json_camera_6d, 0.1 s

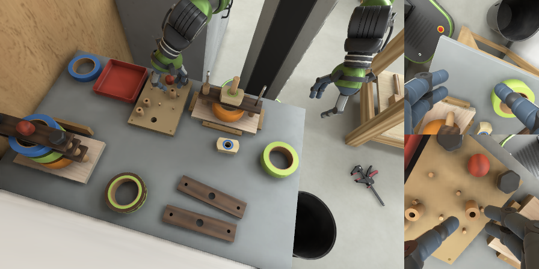R -103 -164 747, -2 40 91, 90 -40 20, 31, tips 0 -24 146, 12 24 146, -12 23 147. L 365 -94 695, -17 49 85, 8 87 -49, 57, tips 0 37 145, 12 -36 147, -12 -37 147. Base. Camera 1521, 6 -42 -91
{"right": {"position": [-0.103, -0.164, 0.747], "rotation": [-0.441, -0.825, 0.353, 0.897, -0.395, 0.196], "gripper": 0.031, "thumb": [0.000, -0.024, 0.146], "index": [0.012, 0.024, 0.146], "middle": [-0.012, 0.023, 0.147]}, "left": {"position": [0.365, -0.094, 0.695], "rotation": [0.982, 0.011, 0.189, 0.084, 0.869, -0.487], "gripper": 0.057, "thumb": [0.000, 0.037, 0.145], "index": [0.012, -0.036, 0.147], "middle": [-0.012, -0.037, 0.147]}, "base": [0.000, 0.000, 0.000]}

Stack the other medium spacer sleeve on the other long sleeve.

{"right": {"position": [-0.103, -0.159, 0.754], "rotation": [-0.445, -0.823, 0.352, 0.895, -0.399, 0.198], "gripper": 0.031, "thumb": [0.000, -0.025, 0.146], "index": [0.012, 0.024, 0.146], "middle": [-0.012, 0.023, 0.147]}, "left": {"position": [0.364, -0.094, 0.695], "rotation": [0.982, 0.011, 0.188, 0.084, 0.869, -0.487], "gripper": 0.057, "thumb": [0.000, 0.037, 0.145], "index": [0.012, -0.037, 0.147], "middle": [-0.012, -0.037, 0.147]}, "base": [0.000, 0.000, 0.000]}
